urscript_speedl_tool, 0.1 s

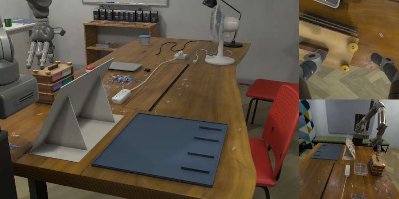R -483 400 1568, 0 100 1, -10 1 -100, 91, tips 0 -59 176, 30 124 157, 0 55 178, -30 125 157. Base. Camera 609, 0 35 94, 100 0 0

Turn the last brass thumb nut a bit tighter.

speedl(in_tool([-0.043, -0.078, -0.027, -0.02, 0.01, -1.61]), a=5)
rq_move(103)
set_thumb([0.000, 0.000, 0.000])
set_index([0.000, 0.000, 0.000])
set_middle([0.000, 0.000, 0.000])
set_ring([0.000, 0.000, 0.000])
set_base([0.000, 0.000, 0.00])
